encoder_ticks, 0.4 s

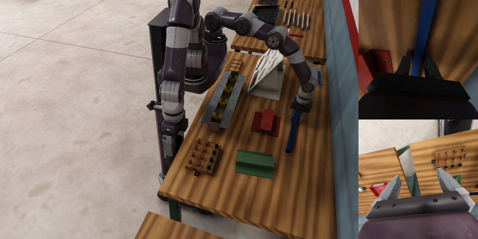R joints 82 28 -3 120 0 35 -82, 114 -544 1168, 0 -1 -100, 0 100 -1, 94. L joints -14 86 2 51 0 41 -80, 565 57 898, -1 0 -100, 100 -8 -1, 36. Torso joints 899. Base. Camera 367 -1114 1855, -28 68 -68, 93 36 -2
2978,2362,2011,3416,2051,2445,1115,94,1884,3023,2076,2629,2050,2515,1132,36,899,0,0,2048

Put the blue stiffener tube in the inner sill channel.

2978,2362,2011,3416,2051,2445,1116,94,1882,3019,2079,2635,2047,2508,1137,0,899,0,0,2048
